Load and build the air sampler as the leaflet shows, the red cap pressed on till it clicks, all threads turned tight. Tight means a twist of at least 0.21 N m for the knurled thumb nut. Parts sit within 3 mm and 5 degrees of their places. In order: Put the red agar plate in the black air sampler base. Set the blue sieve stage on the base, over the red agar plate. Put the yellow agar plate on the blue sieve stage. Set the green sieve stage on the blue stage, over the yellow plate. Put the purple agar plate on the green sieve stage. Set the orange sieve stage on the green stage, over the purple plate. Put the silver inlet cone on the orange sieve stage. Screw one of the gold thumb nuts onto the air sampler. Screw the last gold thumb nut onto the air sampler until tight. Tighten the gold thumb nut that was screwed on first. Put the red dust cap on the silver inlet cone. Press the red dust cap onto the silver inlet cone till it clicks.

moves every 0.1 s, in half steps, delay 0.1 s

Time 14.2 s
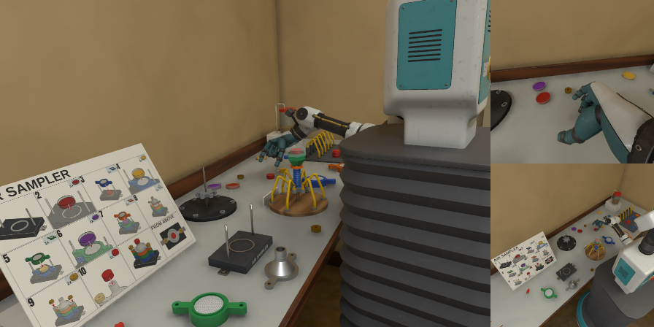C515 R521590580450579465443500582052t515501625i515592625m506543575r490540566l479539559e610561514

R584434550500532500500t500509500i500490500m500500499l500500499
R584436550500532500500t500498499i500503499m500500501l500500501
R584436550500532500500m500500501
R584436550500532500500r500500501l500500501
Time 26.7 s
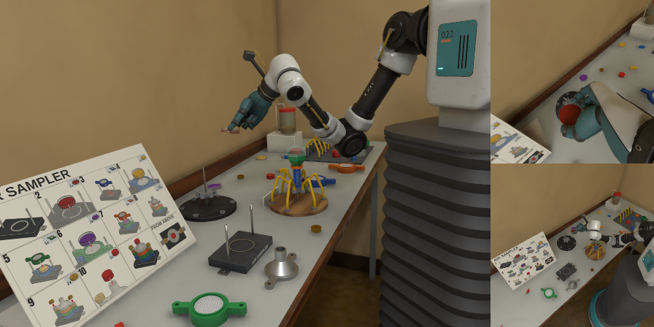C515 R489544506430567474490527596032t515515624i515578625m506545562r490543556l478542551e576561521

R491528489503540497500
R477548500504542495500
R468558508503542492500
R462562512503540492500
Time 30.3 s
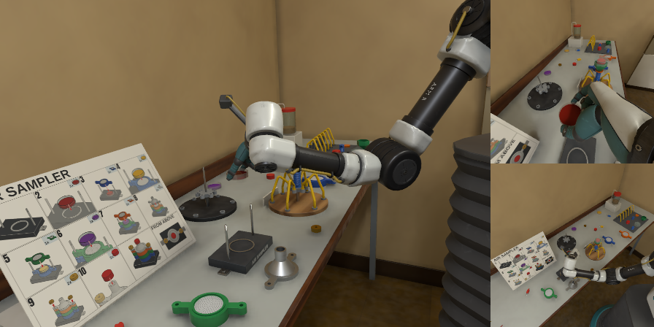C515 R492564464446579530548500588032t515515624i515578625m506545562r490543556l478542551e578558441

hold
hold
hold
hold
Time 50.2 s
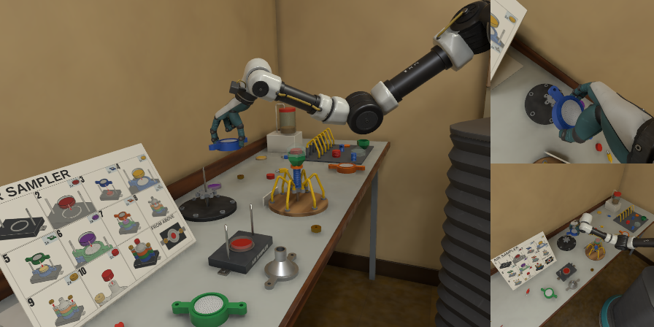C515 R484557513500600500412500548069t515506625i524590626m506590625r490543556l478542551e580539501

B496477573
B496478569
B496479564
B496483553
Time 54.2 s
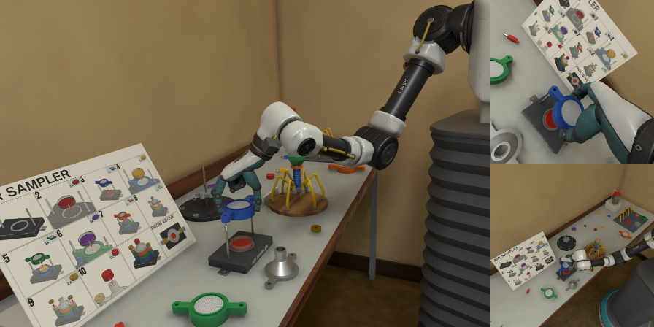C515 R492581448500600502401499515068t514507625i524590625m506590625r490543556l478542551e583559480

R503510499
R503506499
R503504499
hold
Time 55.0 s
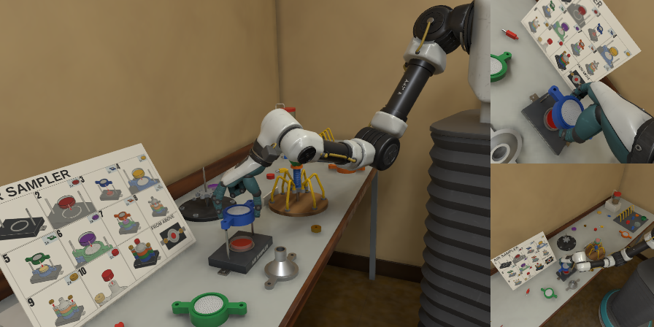C515 R492584448499600503401499516069t515507625i524590625m506590625r490543556l478542551e584559480

R504534501
R503542499
R504548499497500501500
R503546499
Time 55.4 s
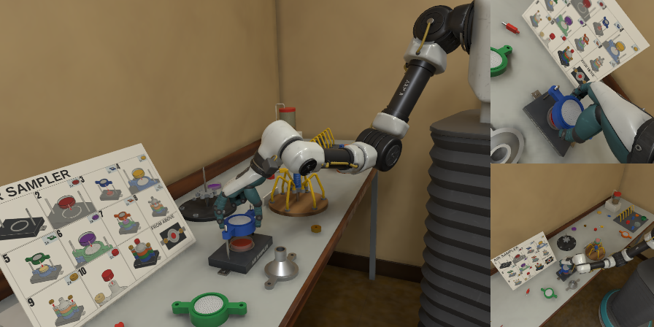C515 R492592448500600503401499516069t515507625i524590625m506590625r490543556l478542551e585560480

R504542501
R502534501
R504524501
R503514499
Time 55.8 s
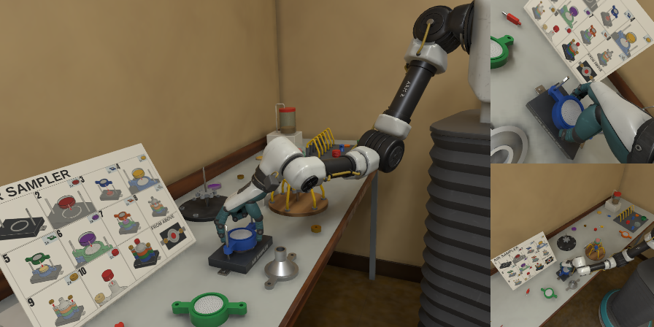C515 R492600448499600502401499516069t515507625i524590625m506590625r490543556l478542551e587562481

hold
hold
hold
hold
R502496501500500500500t501516499i499493500m500490499
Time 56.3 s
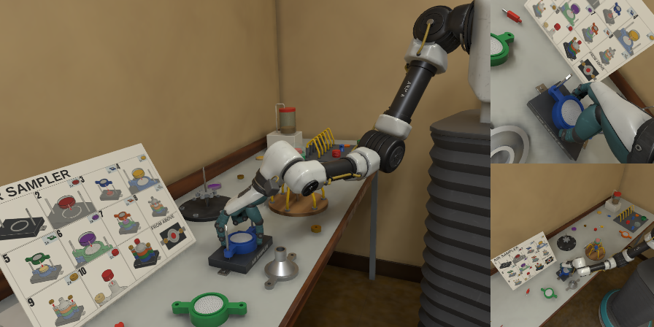C515 R492602448499600502401499516069t515507625i524590625m506590625r490543556l478542551e588562481

Rt500505500i500498500m500497500
Rt500499500i500501500m500501500
Rt500497500i500503500m500503500
Rt500496500i500505500m500505500
Rt500490500i500508500m500509500r500498504l500499504
Ri500505500m500505500r500499503l500499503
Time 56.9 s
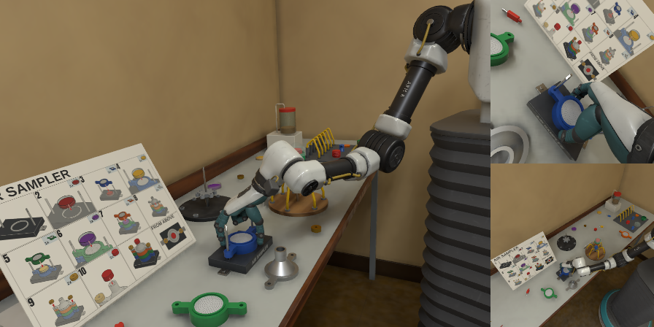C515 R492602448499600502401499516075t515503624i524594625m506593626r490543556l478542551e588562481

Rt500495500i500502500m500502500r500498507l501498506
R503496499r500499504l500499503
R503484499
R504466499i500499500r500500502l500500502
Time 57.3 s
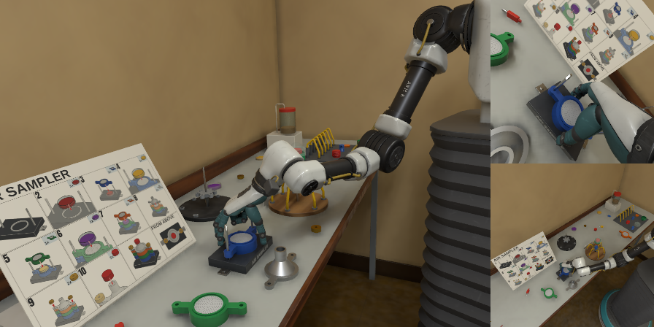C515 R492602448499600502401499516088t515495625i524598625m506599626r490541562l478539556e588562481

R503438503497504501500r500500502
R502416507497510501500r500500502
R499394515493520502500r500500502l501500502
R499382521490530503500r500500502
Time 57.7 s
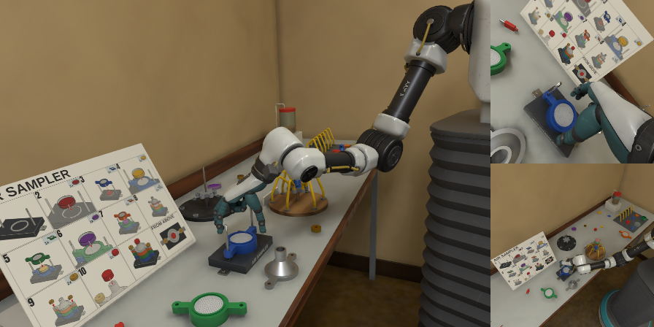C515 R492592448499600501402498519087t515496625i524597625m506598626r490540564l478539558e586561481

R500376525488538504500
R500378530488540504500
R498390542486540504500
R494408559487540506500
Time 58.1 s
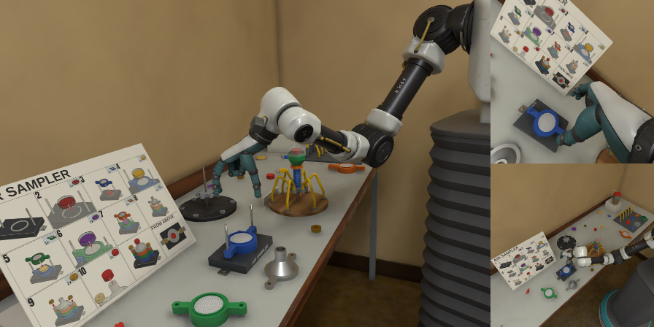C515 R491569453495600494409498541087t515496625i524597625m506598626r490540566l479539559e579557481

R491442588489538507500
R488472608489534507500
R486492620491532507500
R485496622491532507500
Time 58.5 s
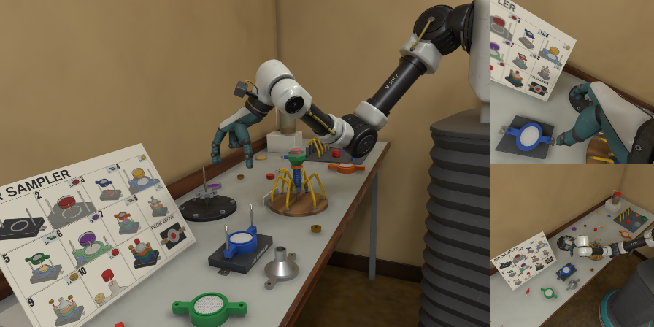C515 R489557468488599488423499563087t515496625i524597625m506598626r490540566l479539559e573552495

R487496612493532508500
R489494600494528506500
R494496572496520505500
R497496546497514503500
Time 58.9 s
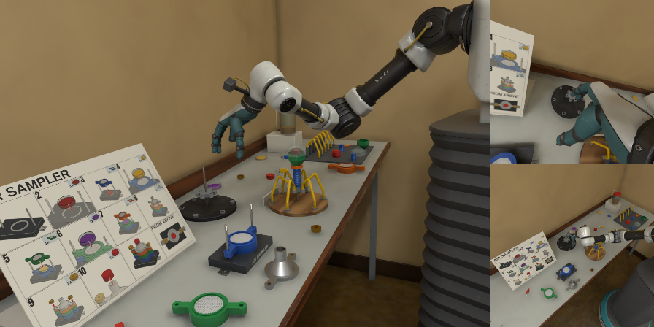C515 R486557491480597485438499578087t515496625i524597625m506598626r490540566l479539560e571543522

R500496519
hold
hold
hold
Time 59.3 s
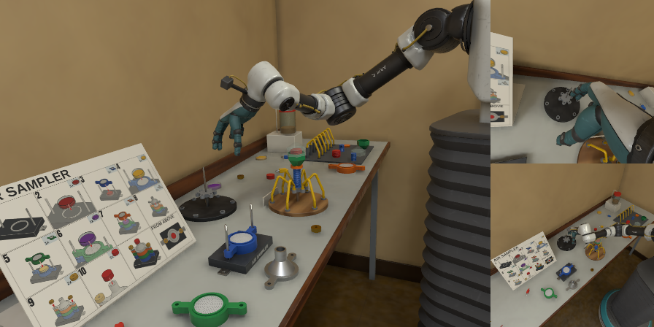C515 R485556498478596485443500582087t515496625i524597625m506598626r490540566l479539560e571537530

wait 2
R500498500
hold
R501498498
hold
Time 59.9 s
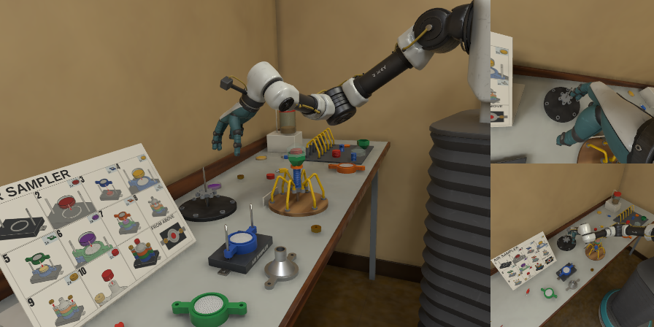C515 R485557498478597485443500582087t515496625i524597625m506598626r490540566l479539560e571537530

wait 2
B499499499
B496496497
B492491495
B488486493
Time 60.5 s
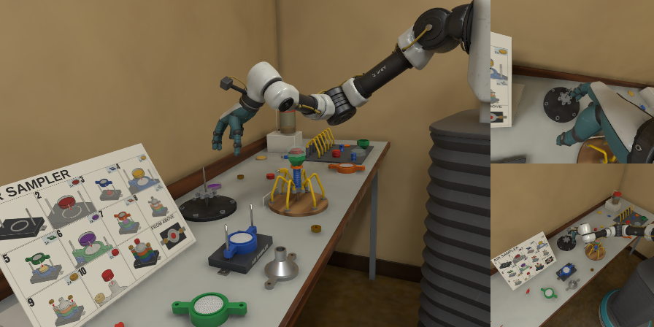C515 R485557499478597486443499582087t515496625i524597625m506598626r490540566l479539560e572537531

B484481490
B480477487
B477474485
B476472484
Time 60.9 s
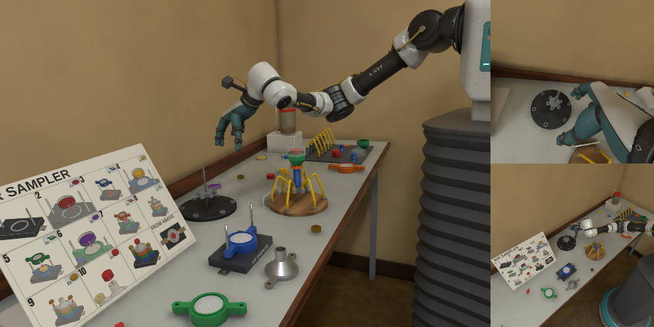C515 R486557514478597486446500584087t515496625i524597625m506598626r490540566l479539560e574537545

B474470483
B473469482
R503496499 B473470483
B473470483
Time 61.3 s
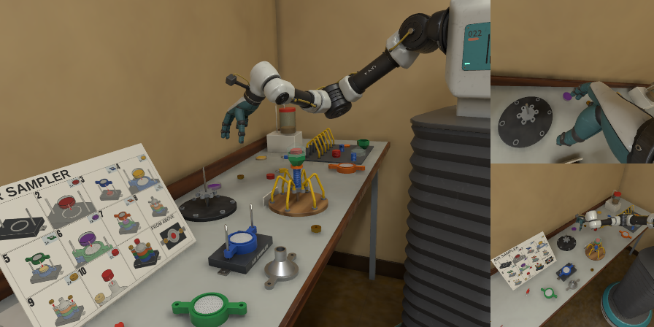C515 R489557540477597487450500587087t515496625i524597625m506598626r490540566l479539560e578537565

B474471483
B476473484
B480476487
B483480489
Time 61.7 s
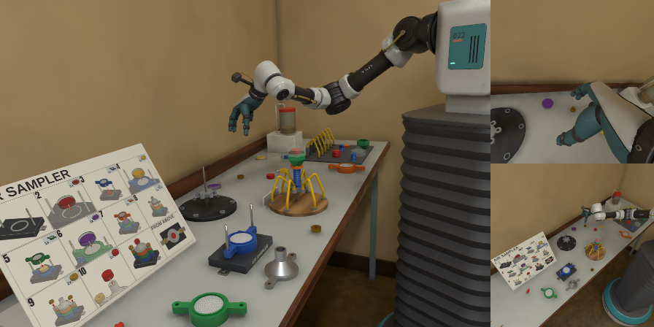C515 R494557566476596488454500589087t515496625i524597625m506598626r490540566l479539560e584537586

B486484491
B489488493
B494493496
hold
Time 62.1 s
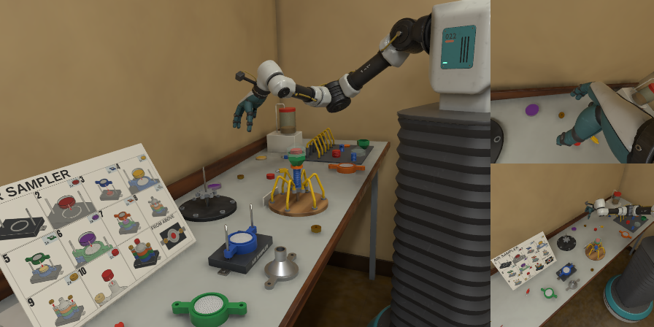C515 R497557580476596489457500590087t515496625i524597625m506598626r490540566l479539560e588537598

hold
hold
Ri499501500m500497500
Rt500498500i497503500m499478495
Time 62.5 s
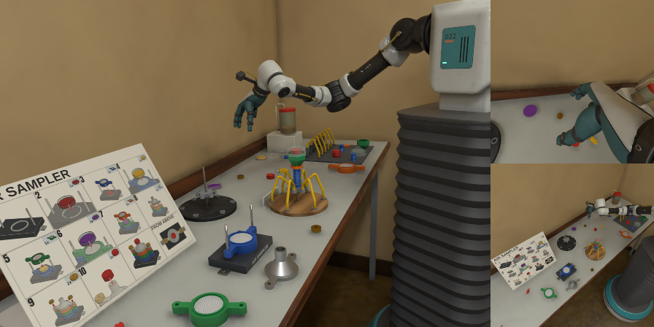C515 R497557581476596489457499590087t515496625i524597625m506598626r490540566l479539560e588537598

Rt500495499i494506499m498459480
Rt500493499i493507499m500452458
Rt500494499i494505499m501467455
hold
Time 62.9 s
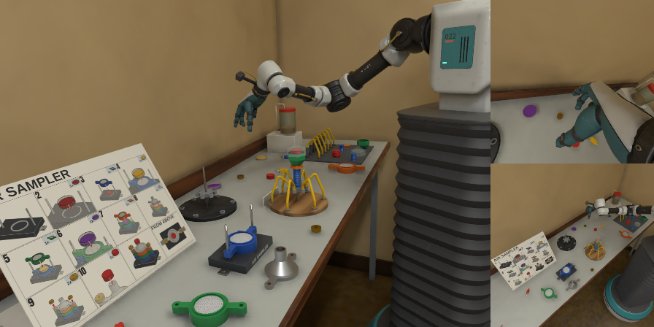C515 R497557581476597489457500590074t515491624i519603624m504557606r490540566l479539560e588537599

hold
hold
Rm500500499
R502500501t500513501i500492501
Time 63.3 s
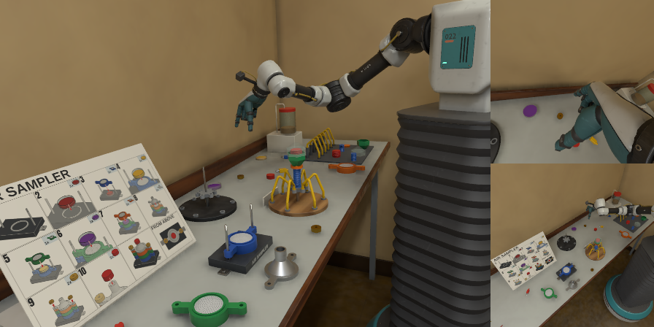C515 R497557581476596489457500590071t515488623i515604624m506543575r490540566l479539560e588537599

R501508509500504500500t500515501i500488501
R502522524499510502500t500510501i500488500
R503542546497518503500t500503501i500498500m500500499
R507560566497524503500t500502500i500503499
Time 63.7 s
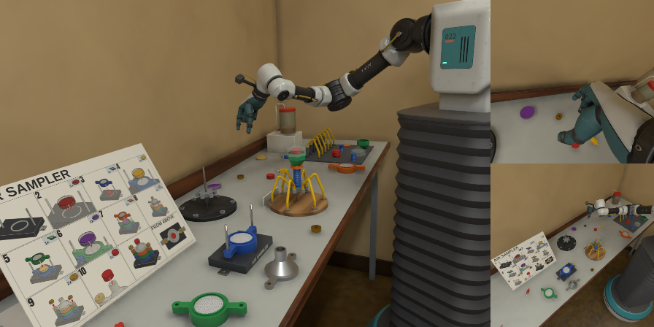C515 R497560584475596490461500592051t515501624i515590626m506543575r490540566l479539560e589537600

R510570582497528503500t500506500i500497500
R514572589496530505500t500514500i500486500m500500498r500500498l500500498
R516568594497532508500t501520499i501478499m500500497r500500497
R519564598499532508500t500497500i500502500m500500501r500500501l500500501
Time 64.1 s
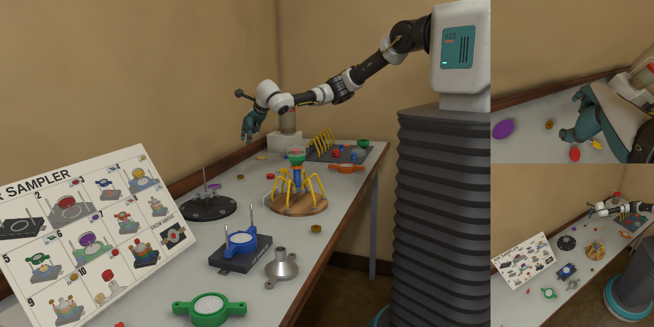C515 R499575601471595492480502598039t515510625i515584626m506543573r490540565l479539559e594532608

R524560601501532509500r500500502l500500501
R526552602501532509500
R529544605501532511500i500505499
R532536609502530511500
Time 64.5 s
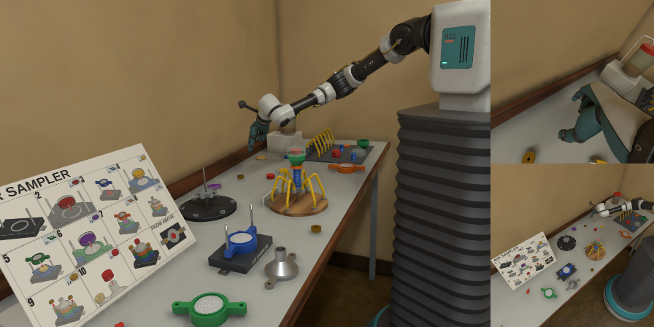C515 R503587622464593500502501600047t515504625i515589626m506543574r490540566l478539559e598528614

R536530610504530512500
R537524612504530514500
R539516613505528516500
R537510606506526515500
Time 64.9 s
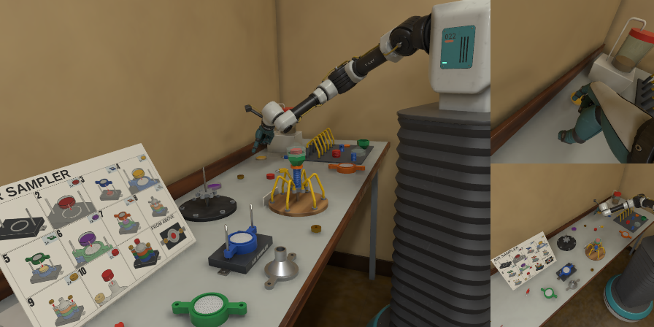C515 R509594645456589509522501598048t515503625i515590625m506543574r490540566l478539559e601523618

R533518588506522513500
R525526562505516510500
R514530532502510505500
R507524511501504503500
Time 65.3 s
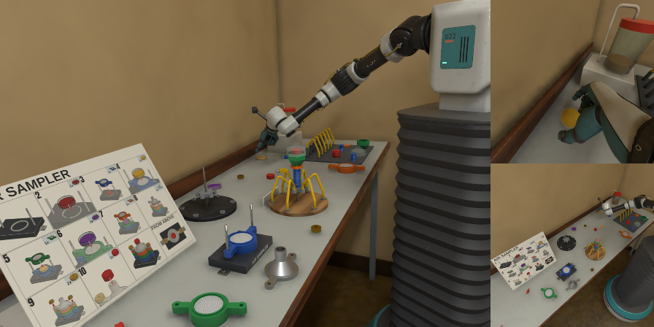C515 R515598662451585518535500594048t515503625i515590625m506543574r490540566l478539559e603524619

R503516499
R503508497
hold
hold
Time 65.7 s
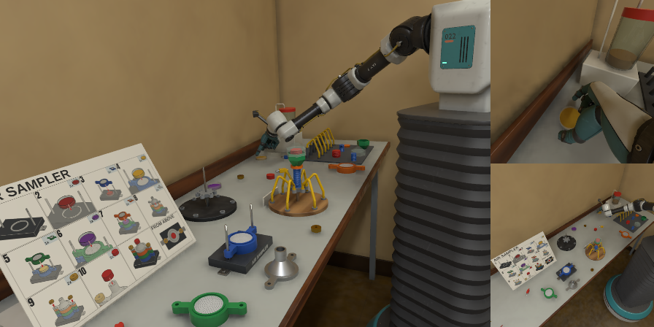C515 R515602662451585519536500593048t515503625i515590625m506543574r490540566l478539559e604531615

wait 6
R503494499
hold
hold
R503502497
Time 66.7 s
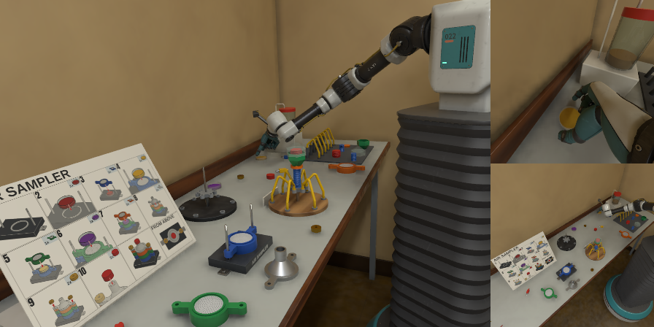C515 R515602663451585519536500593048t515503625i515590625m506543574r490540566l478539559e604531615

R505512498
R505520498
R503522499
R503520497
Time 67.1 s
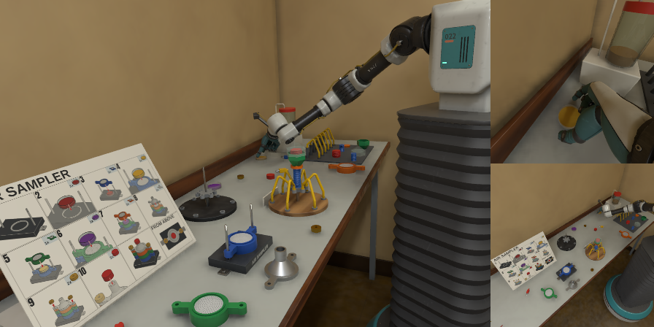C515 R516605663451585519536500593048t515503625i515590625m506543574r490540566l478539559e604534613

R503516497
hold
hold
R501496496
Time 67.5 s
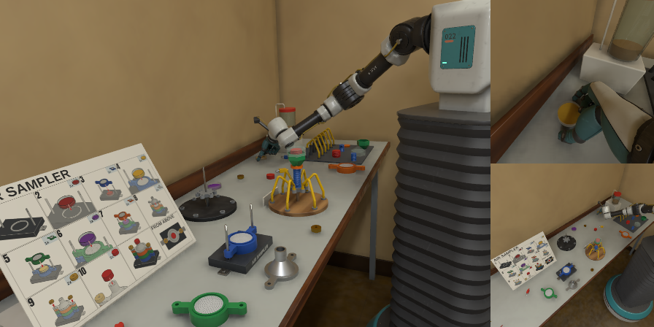C515 R516609663451585519536500593048t515503625i515590625m506543574r490540566l478539559e603538610

Rt500511500i500487500
hold
R503496499t500510500i500488500
Rt499509500
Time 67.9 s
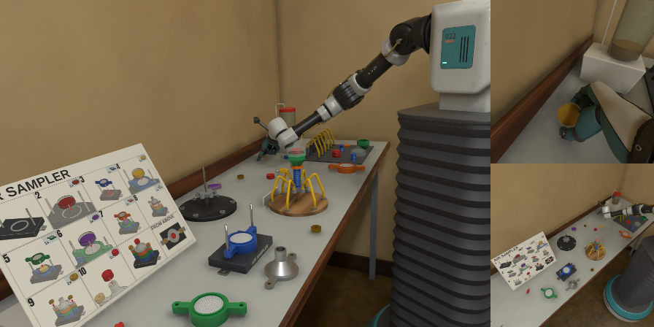C515 R516609662451585519536500593035t516511625i515580625m506543574r490540566l478539559e603538609

Rt499501500
Rt500506499i501492499m500500498r500500498l501500499
Rt500511498i501486498m500500497r500500497l501500497
Rt500513498
Rt500516498i501485498m500500497r500500497
Rt500516498m500500497r500500497l501500498
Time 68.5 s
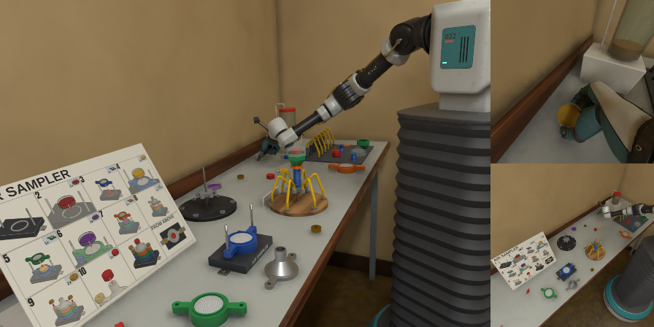C515 R516609663451585519536500593033t516512624i515577625m506543572r490540563l479539557e603538609

Rm500500497l501501498
Rm500500497r500500497l500501498
Rm500500497l500500498
R503494497m501500497r500501497l500500498
R503482497
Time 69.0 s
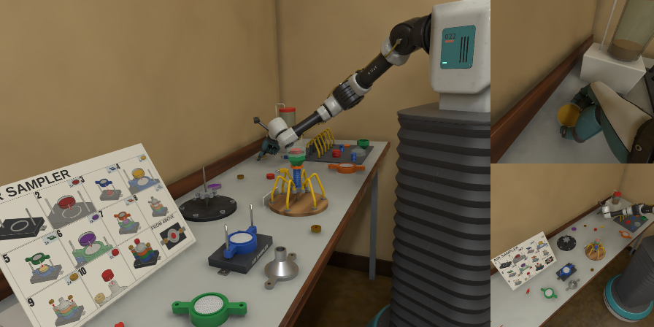C515 R516609663451585519536500593033t516513624i515577625m506544567r490540560l479540554e603538609

R501468496m500500497r500501498l500501498
R496446492
R492432480m500501498r500501498
R480420455
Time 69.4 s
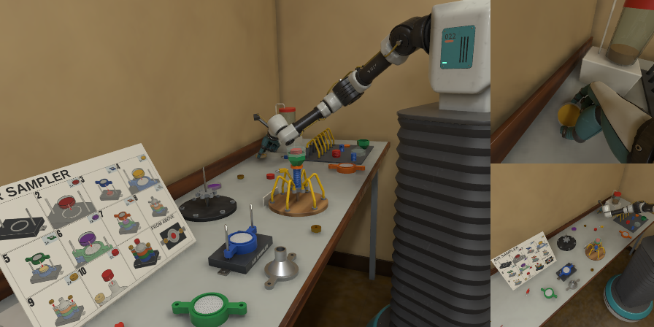C515 R516604662451585519536500593032t515513624i515577625m506544564r490541557l479541552e604533614

R470416433
R464414420r499501499l500501499
R461412417
R461414417
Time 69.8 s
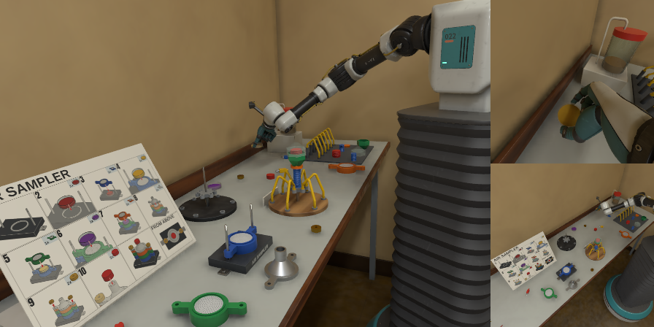C515 R510589651450585519536500593033t515513624i515577625m507544563r490542556l478541551e600518620

R461414417
R463414417
R463414417
R463416417
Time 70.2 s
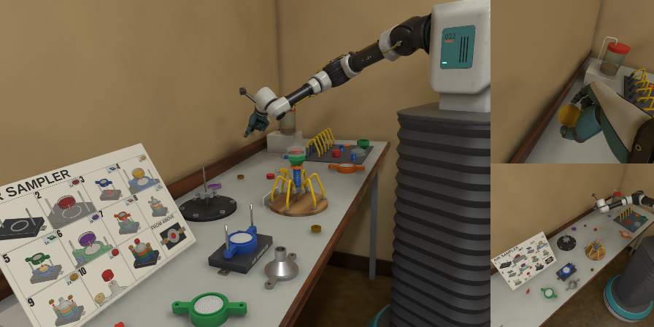C515 R502573635451585519536500593033t515513624i515577625m507544563r490543556l478542551e595517617

R464418420
R465422422
R467430429
R476448447
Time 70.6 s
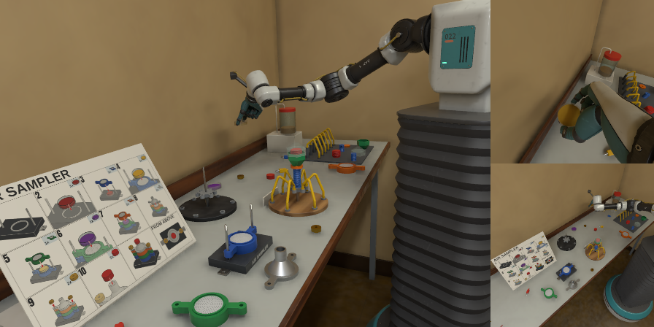C515 R494557620451585519536500593033t515513624i515577625m507544563r490543556l478542551e587531603

R486466468
R494482485
hold
hold
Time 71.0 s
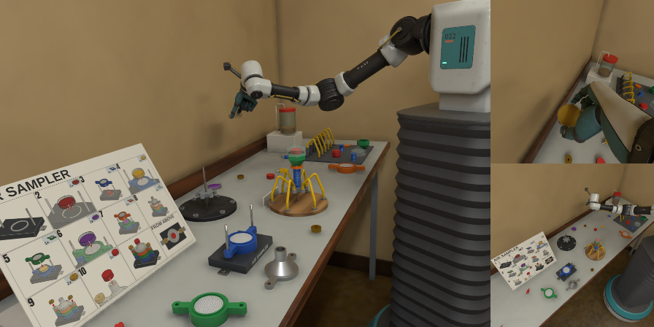C515 R490549612451585519536500593033t515513624i515577625m507544563r490543556l478542551e580535592

hold
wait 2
R503498499
hold
hold
